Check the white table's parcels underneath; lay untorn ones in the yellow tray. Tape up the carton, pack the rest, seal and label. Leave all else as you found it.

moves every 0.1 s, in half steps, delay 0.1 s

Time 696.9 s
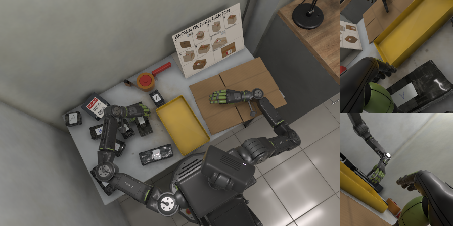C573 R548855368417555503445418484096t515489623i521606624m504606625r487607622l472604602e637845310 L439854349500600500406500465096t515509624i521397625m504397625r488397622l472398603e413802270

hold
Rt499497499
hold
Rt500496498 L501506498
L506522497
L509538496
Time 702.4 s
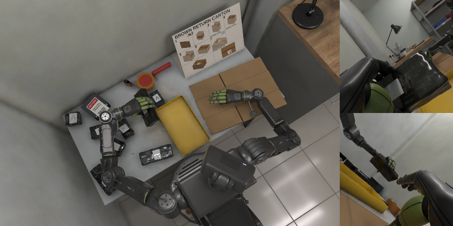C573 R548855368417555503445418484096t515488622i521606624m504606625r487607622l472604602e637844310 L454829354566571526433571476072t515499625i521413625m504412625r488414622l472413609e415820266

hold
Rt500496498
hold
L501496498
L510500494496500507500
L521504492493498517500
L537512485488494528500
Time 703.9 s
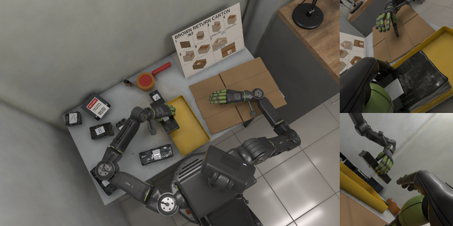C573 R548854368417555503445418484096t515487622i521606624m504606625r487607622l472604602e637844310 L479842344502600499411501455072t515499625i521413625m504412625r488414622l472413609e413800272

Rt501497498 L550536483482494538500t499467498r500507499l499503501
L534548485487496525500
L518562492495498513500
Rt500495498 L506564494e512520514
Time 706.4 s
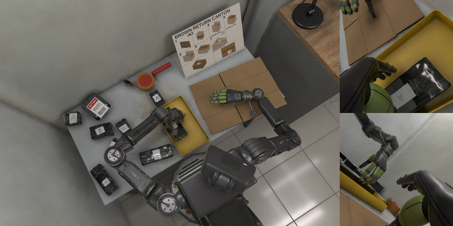C573 R548854368417556503445418484096t515486622i521606624m504606625r487607622l472604602e637844310 L488853340477597488415474454096t515511623i521399626m504397625r487398622l472400605e423795286

L479470464497540494500
L474486457496550491500e479508476
L470496452496556491500e481510477
L471500450495558492500
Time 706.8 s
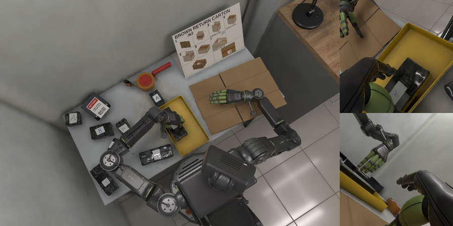C573 R548854368417556503445418484096t515487622i521606624m504606625r487607622l472604602e637844310 L484847332479598493404478484093t516508624i521403627m504398625r487398622l472400605e419794281

L471500450493558491500
L470498452494556490500
L470500452496556491500
L469500449496558491500
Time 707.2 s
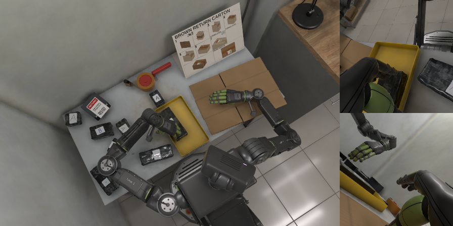C573 R548854368417556503445418484096t515487622i521606624m504606625r487607622l472604602e637844310 L478848322484599498405485527093t516508624i521403627m504398625r487398622l472400605e416798276

L471498450495558492500e494504490
L470498452495558492500e494502490
Rt500498499 L469498454496558491500e494502490
L470500452496556491500e492502486
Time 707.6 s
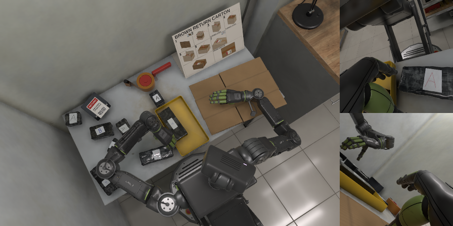C573 R548854368417556503445418484096t515487622i521606624m504606625r487607622l472604602e637844310 L472848311490600501425492566093t516508624i521403627m504398625r487398622l472400605e414799273

L468500451495556492500
L469498454495556492500e492496486
L473506459495552492500e493484489
L480520467497540494500e497490494
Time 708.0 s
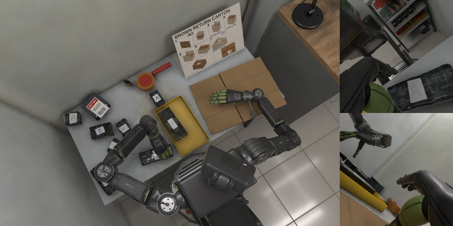C573 R548854368417556503445418484096t515487621i521606624m504606625r487607622l472604602e637844310 L466848301497600501459498591093t516508624i521403627m504398625r487398622l472400605e412800269

Rt501497499 L485528477498526496500e499494497
L493530489498512499500e498490499
L498524496
L500512500
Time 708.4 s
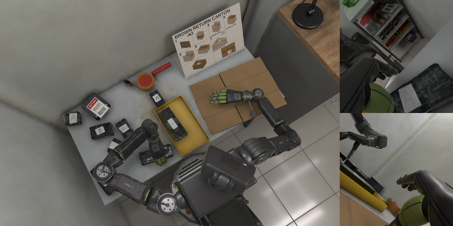C573 R548854368417555503445418484096t515487621i521606624m504606625r487607622l472604602e637844310 L463854297500600500475500597093t516508624i521403627m504398625r487398622l472400605e412797268

hold
hold
L498500499
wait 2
L497500501
hold
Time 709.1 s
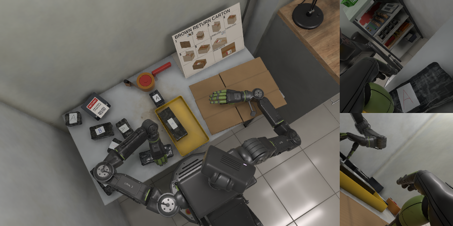C573 R548854368417556503445418484096t515487622i521606624m504606625r487607622l472604602e637844310 L463855297500600500475500597093t516508624i521403627m504398625r487398622l472400605e412798269

hold
L486512496
L477528496
Rt502497498 L480540495
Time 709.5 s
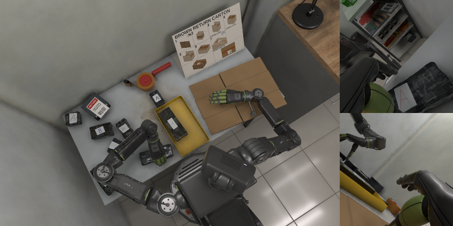C573 R548854368417556503445418484096t515487622i521606624m504606625r487607622l472604602e637844310 L461857297500600500475500597093t516508624i521403627m504398625r487398622l472400605e411798268

L488546497
L494544499
L498536499
L501520498
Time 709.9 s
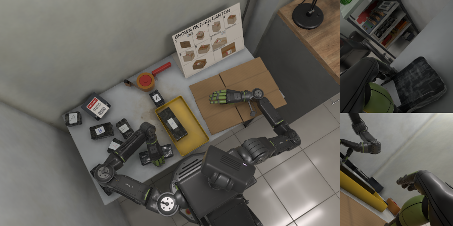C573 R548855368417555503445418484096t516487621i521606624m504606625r487607622l472604602e637844310 L459867297500600500474500597093t516508624i521403627m504398625r487398622l472400605e411803266

hold
Lt499500500i500495498m500501501
Li500494498
Lt499495500i500497498m500506501r500504499l500505502
Li500498498
Lr500504500l500505502
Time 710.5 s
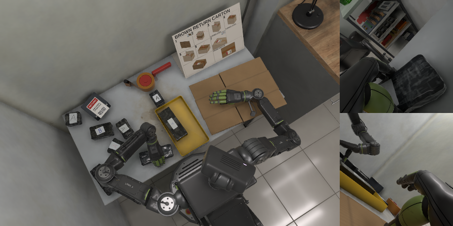C573 R548855368417555503445418484096t516487621i521606624m504606625r487607622l472604602e637844310 L459868297500600499475501597092t516508624i521402627m504398625r487399622l472402606e411804266

Lt500494500r500506500l500506502
Lt500494500l499506501
Lt500493500m500506500r500505500l499504500
Lt500493500i500492498m500501500r500505500l499496499
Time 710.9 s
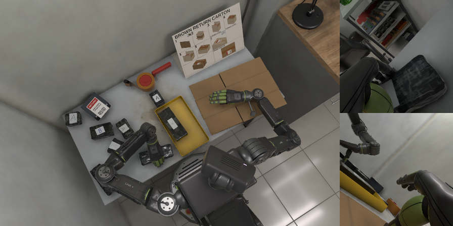C573 R548855368417555503445418484096t516487621i521606624m504606625r487607622l472604602e637844310 L459868296500600499475501597087t515503624i521404627m504400625r487406621l473414610e411804266

Lt500490501i500496499m500502500r500496500l499487496
Lt501477501i500505501m500505501
Lt502462497i500517503m500512501r500496500l500494498
L499502497t502461495i500517502m500513500
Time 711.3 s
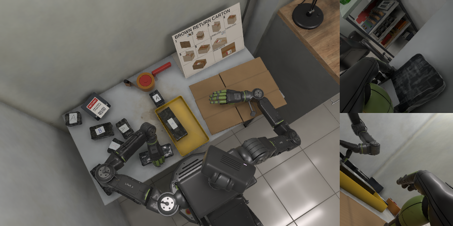C573 R548855368417555503445418484096t516487621i521606624m504606625r487607622l472604602e637844310 L459868297500600500475500597082t515498624i521402627m504401625r487405622l473406608e411804266

L499490497i499516501r500502500l500501500
L498474499t503463494i499519501m500504500r500503500
L497448501i499519501m500502500l499500500e495468497
L499428502502500497500i499519501e494458494
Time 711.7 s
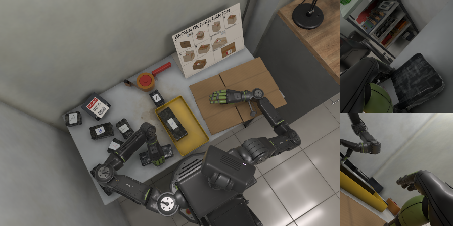C573 R548855368417555503445418484096t516486621i521606624m504606625r487607622l472604602e637844310 L459865297500600500474500597072t514494625i521404627m504410625r487406621l473406607e411803266

L499424513505500487500
L498428527509500477500
L496438542513500466500
L496446554517500456500
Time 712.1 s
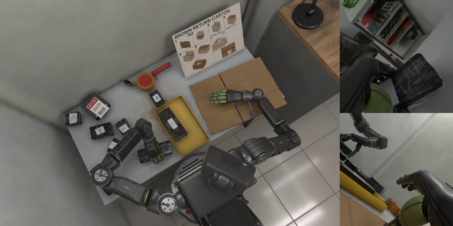C573 R548855368417555503445418484096t516486621i521606624m504606625r487607622l472604602e637844310 L459850300509600504474498597072t514494625i521404627m504410625r487407621l472405607e410796264

L496450558518500450500
L496450558520500451500e499506497
Rt500498499 L497452556519498453500e500504500
L499456553518498455500
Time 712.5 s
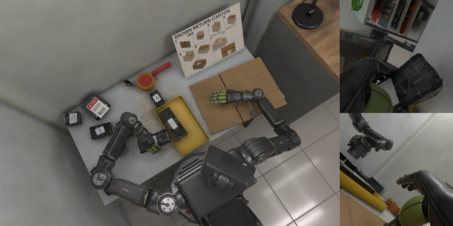C573 R548855368417555503445418484096t516486621i521606624m504606625r487607622l472604602e637844310 L460838313543589517473495596072t514494625i521404627m504410625r487407621l472405607e409797262

L499466541516500465500t505463493i499518501l501500500
L500476528512500477500i499518501
L501488514505500487500i499518501
hold
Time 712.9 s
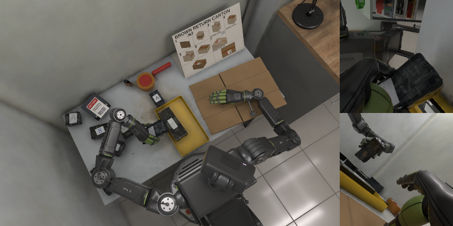C573 R548855368417555503445418484096t516486621i521606624m504606625r487607622l472604602e637844310 L460830322564572526471492595072t515494625i521404627m504410625r487407621l472405607e410799264

hold
L499498497
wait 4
L501496498
hold
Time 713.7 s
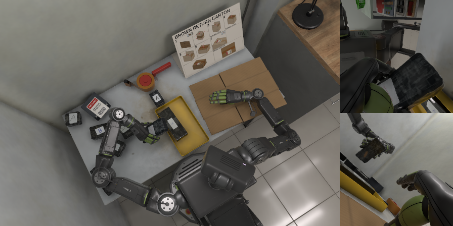C573 R548855368417555503445418484096t516486621i521606624m504606625r487607622l472604602e637844310 L460829323566571526471492595072t516494625i521404627m504410625r487407621l473405607e410799264

hold
Rt499498500
L499504490499500506500
Rt499498499 L497512477495500516500i498518501
